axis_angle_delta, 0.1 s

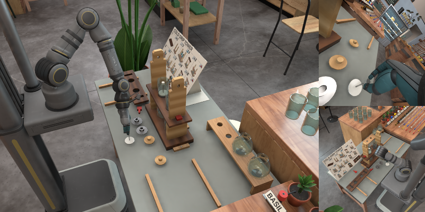R 309 -154 74, -1 0 -100, -26 -97 0, 6, tips 13 27 105, 13 54 105, 5 37 62. Base. Camera 173 -1024 1011, 24 70 -67, 94 -34 -3

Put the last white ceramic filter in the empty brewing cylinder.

gripper: 0.0; thumb: 0.0 0.5 0.0; index: 0.0 -0.5 0.0; middle: 0.0 0.0 0.0
base: 0.0 0.0 0.0
